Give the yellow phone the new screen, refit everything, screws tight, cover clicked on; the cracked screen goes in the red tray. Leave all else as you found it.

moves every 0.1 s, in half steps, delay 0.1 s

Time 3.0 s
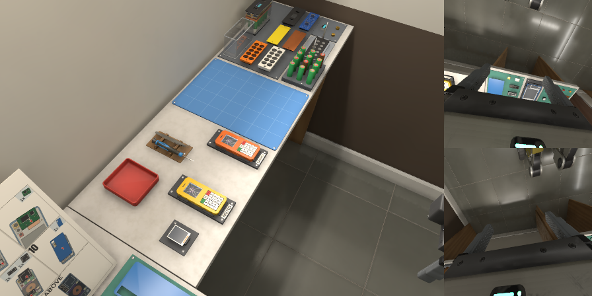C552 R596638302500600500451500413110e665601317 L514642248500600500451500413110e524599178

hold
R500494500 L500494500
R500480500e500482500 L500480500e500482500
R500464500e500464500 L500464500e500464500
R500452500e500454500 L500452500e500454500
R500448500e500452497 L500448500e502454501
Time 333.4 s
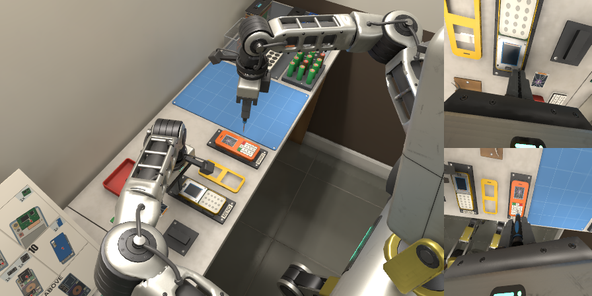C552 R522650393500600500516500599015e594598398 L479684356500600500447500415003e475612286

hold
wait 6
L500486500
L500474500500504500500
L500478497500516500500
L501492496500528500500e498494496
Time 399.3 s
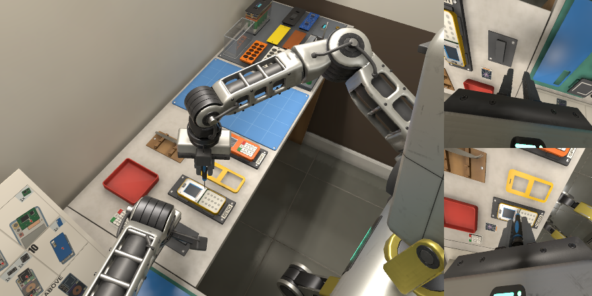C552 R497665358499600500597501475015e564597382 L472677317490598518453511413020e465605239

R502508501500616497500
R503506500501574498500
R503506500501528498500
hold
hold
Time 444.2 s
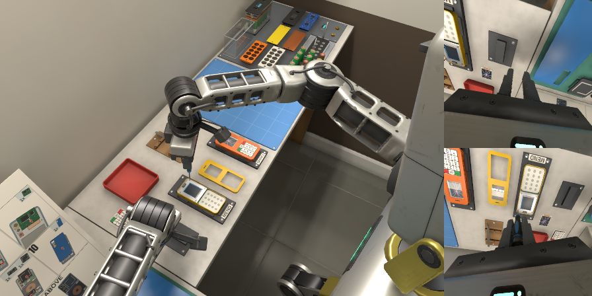C552 R487665364500600500469500405015e556616382 L472677317490598518453511413020e465605239

R498506499500620500500
R500506500500620500500
R500506500500620500500
R499506502499622502500
R499506502499622502500
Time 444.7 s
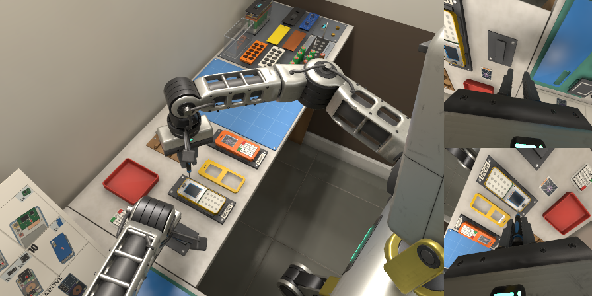C552 R487665364500600500401500484015e556616382 L472677317490598518453511413020e465605239

R499506502500622500500
R499506502500620500500
R499506502500620500500
R499506502500622500500
R499506502500622500500
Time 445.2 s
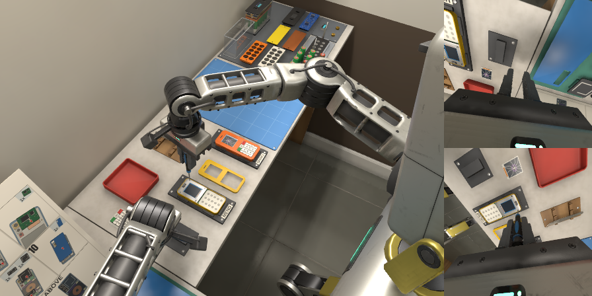C552 R487665364500600499441501581015e557615382 L472677317490598518453511413020e465605239

R499506502503620500500
R499506502503620500500e500490497
R500506503500622500500
R500506503500622500500
R502506501500620500500
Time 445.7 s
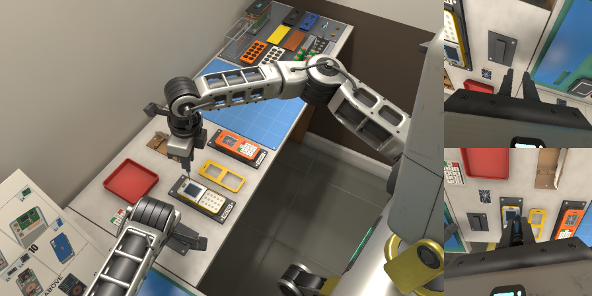C552 R487665364500600499545501589015e557613382 L472677317490598518453511413020e465605239

R502506501501620498500
R502506501501622498500
R502506501501622498500
R502506501500620500500
R502506501500620500500
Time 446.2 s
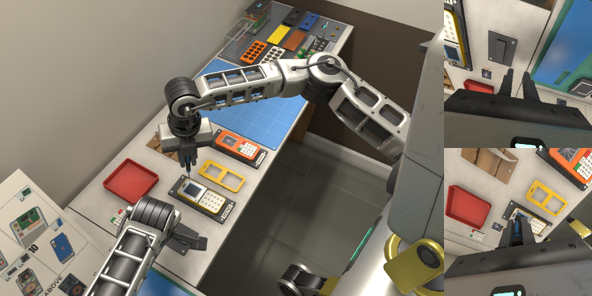C552 R487665364499600500600501501015e557611381 L472677317490598518453511413020e465605239

R502506501500622500500
R500506500500622497500e498486493
R500506500500612497500
R500506500500572500500
R502506501500528500500
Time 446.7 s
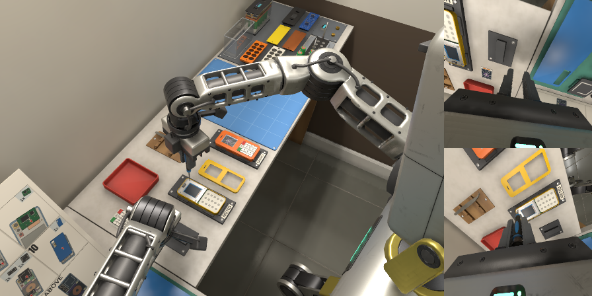C552 R487665364500600500558500419015e557608380 L472677317490598518453511413020e465605239

hold
R500506500
hold
R500498500
R502492501500492500500
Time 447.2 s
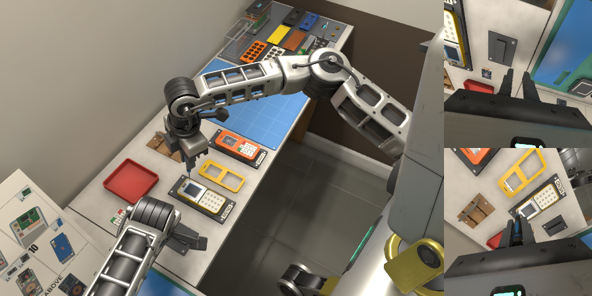C552 R487665364500600500556500417015e557608380 L472677317490598518453511413020e465605239

R502492501500452500500
R500496500500408500500
R500500500500386500500
R499500502500382500500
R500500500500382500500
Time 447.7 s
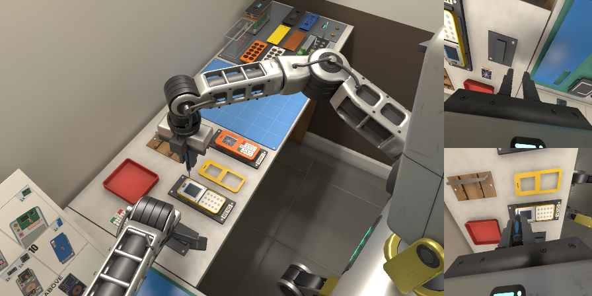C552 R487664364500600500598500480015e557609381 L472677317490598518453511413020e465605239

R500500500500380500500
R500500500500380500500
R500500500500380500500
R500502500500380500500
R500500500500382500500
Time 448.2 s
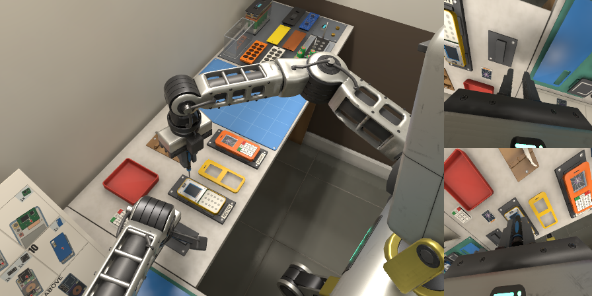C552 R487664364500600500562500579015e557612381 L472677317490598518453511413020e465605239

R498500499500382500500
R500500500500380500500
R500500500500380500500
R500500500500380500500
R498502499500380500500
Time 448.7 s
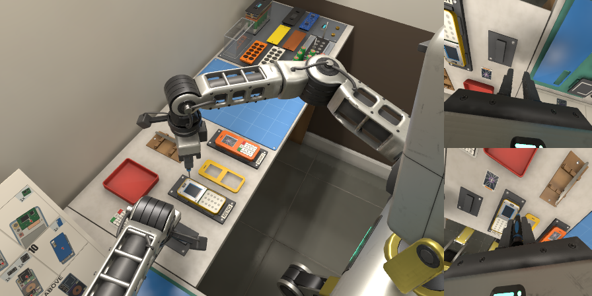C552 R487664364500600500458500591015e557614382 L472677317490598518453511413020e465605239

R500500497500380500500
R501500498500380500500
R502500501500382500500
R502500501500382500500
R500500500500380500500
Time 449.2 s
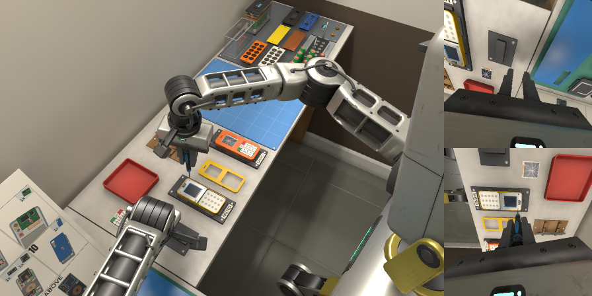C552 R487664364500600500400500505015e557615382 L472677317490598518453511413020e465605239

R501500498500380500500
R501500498500380500500
R500500500501380498500
R500500500501380498500
R500500500500380500500
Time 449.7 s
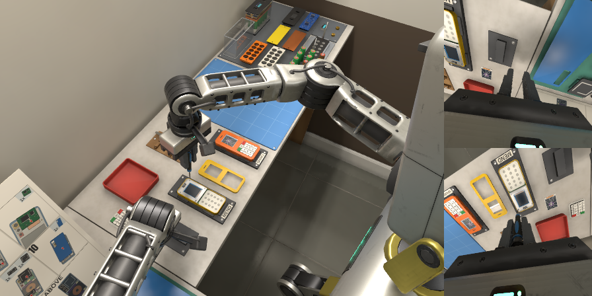C552 R487664364500600500451500413015e556616382 L472677317490598518453511413020e465605239

R502500501500390500500
R502500501500430500500
hold
R500500500500496500500
hold
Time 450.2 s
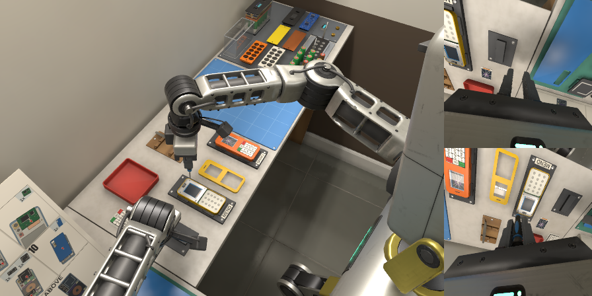C552 R487664364500600500502500400015e557617382 L472677317490598518453511413020e465605239

hold
R498504499500500500500
R498506499
R498512499
R500512500500508500500
R500512500500548500500
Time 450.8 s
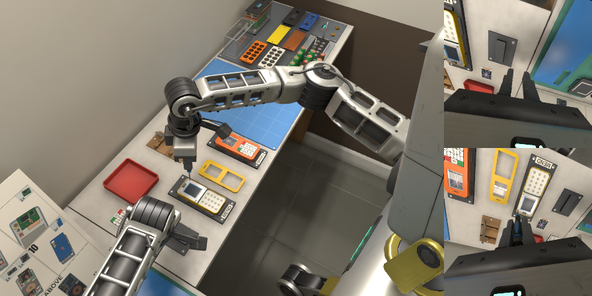C552 R487665364500600500500500400015e556617382 L472677317490598518453511413020e465605239

R500512500498592499500
R500512500498616499500
R500512500500620500500
R500512500500620500500
R499512502500622500500e500496500
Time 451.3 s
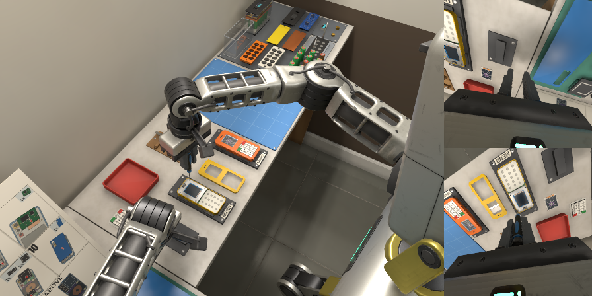C552 R487665364500600500417500444015e556617382 L472677317490598518453511413020e465605239

R499512502498622499500e498494499
R499512502500622500500
R499512502500620500500
R499512502500620500500
R499512502500622500500
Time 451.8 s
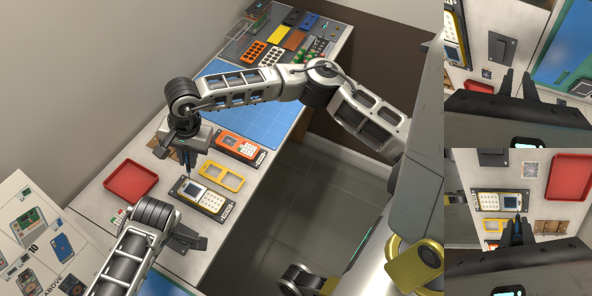C552 R487665364500600500412500548015e557615382 L472677317490598518453511413020e465605239

R499512502500622500500
R500512503500622500500
R500512503500620500500
R500512503500620500500
R500512503501622498500
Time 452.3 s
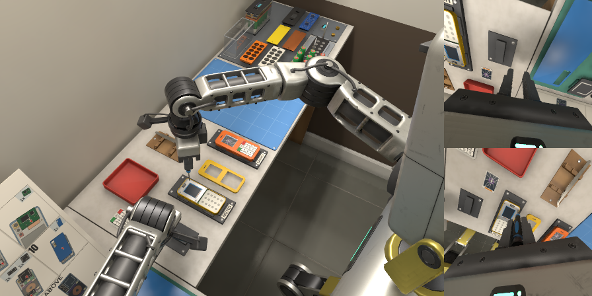C552 R487665364499600500503500600015e557614382 L472677317490598518453511413020e465605239

R500512503501622498500
R502512501501622498500
R502512501500622500500
R502512501500622500500
R502512501500620497500
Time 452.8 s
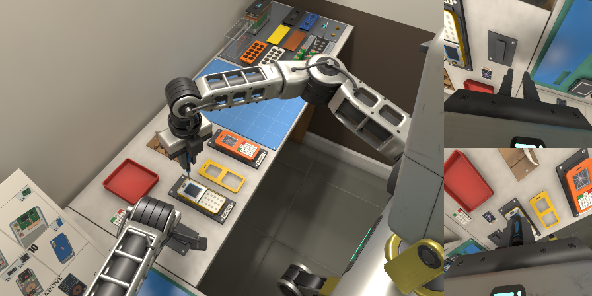C552 R487665364499600500591501542015e557613382 L472677317490598518453511413020e465605239

R502514501500620497500
R502514501500622497500
R503514502500622497500
R502514501500622497500e502490497
R502514501500614497500
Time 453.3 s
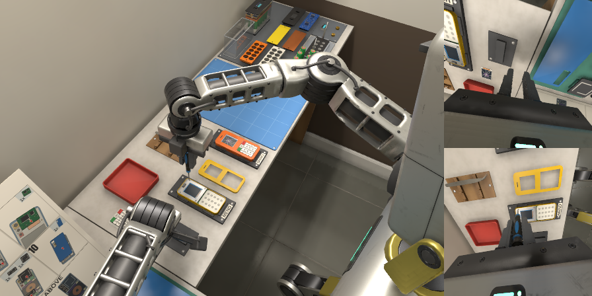C552 R487665364499600500572500430015e557610381 L472677317490598518453511413020e465605239

R503514500500572497500
R503514500501528498500
hold
hold
R503502502
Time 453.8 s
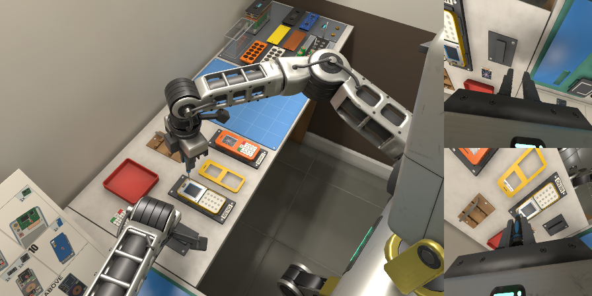C552 R487665364499600501555501416015e557609381 L472677317490598518453511413020e465605239

R503492502498492499500
R502492501498450499500
R500494500500408500500
R498500499500386500500
R499500502500382500500
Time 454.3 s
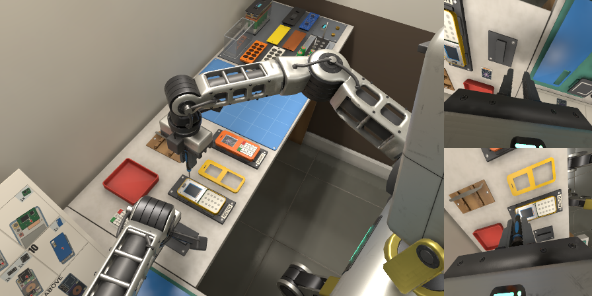C552 R487664364500600500591500459015e557610381 L472677317490598518453511413020e465605239

R499500502500380500500
R500500500500380500500
R500500500502380501500
R500500500502380501500
R500500500500380500500
